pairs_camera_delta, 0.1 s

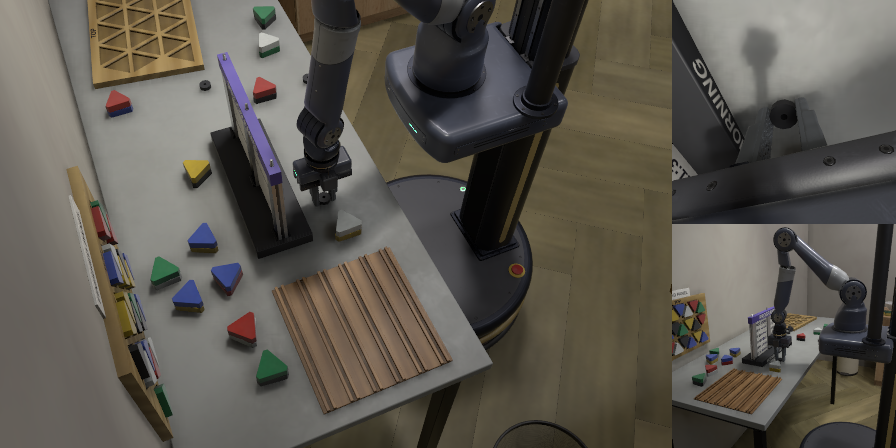R -26 -58 1441, 1 57 82, 93 -32 20, 26. Base. Camera 1167, -1 -57 -82

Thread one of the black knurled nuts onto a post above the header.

position x=-1 y=-19 z=-32 rotation rx=-0.5 ry=-1.1 rz=-1.7 grip=-26 | base forward=+0 left=+0 turn_left=+0.0
